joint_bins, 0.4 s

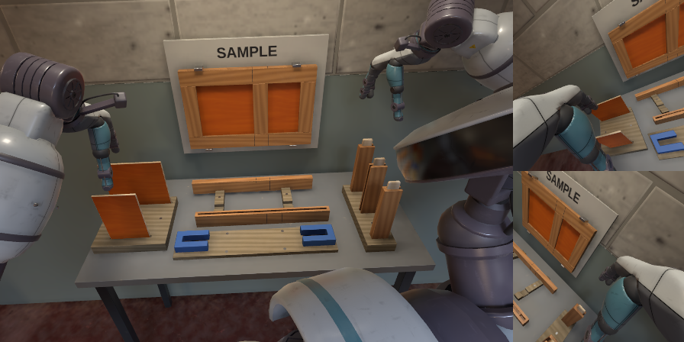R joints 129 59 -60 123 -105 98 -122, 665 -231 344, 0 0 -100, 100 0 0, 119, tips 21 -14 152, 30 130 154, 6 130 155. L joints 86 70 -14 116 72 -98 29, 661 455 310, 0 0 -100, -100 0 0, 119, tips 22 14 152, 30 -130 154, 6 -130 154. Torso joints 270. Base. Camera 8 304 705, 78 -22 -59, -29 -96 -3

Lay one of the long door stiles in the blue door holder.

129 128 128 129 128 129 129 255 128 128 128 128 128 128 128 128 128 126 130 130 129 129 129 128 255 128 128 128 128 128 128 128 128 128 128 124 132 124
